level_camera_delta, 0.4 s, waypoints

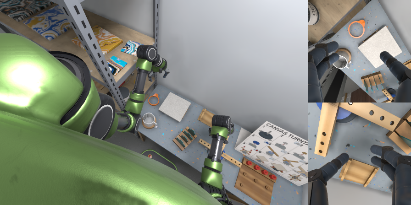R 414 841 198, -1 100 0, -100 -1 10, 38, tips 0 -28 145, 12 27 147, -12 28 147. L 23 644 517, -5 99 9, 98 3 22, 74, tips 0 46 145, 12 -45 147, -12 -45 147. Base. Camera 979, 0 89 46, 100 0 0

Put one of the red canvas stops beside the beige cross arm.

R619532412500487500499t500499500i500501500m500500500 L500500500500500500501t500500500i500500500m500500500 B500500500
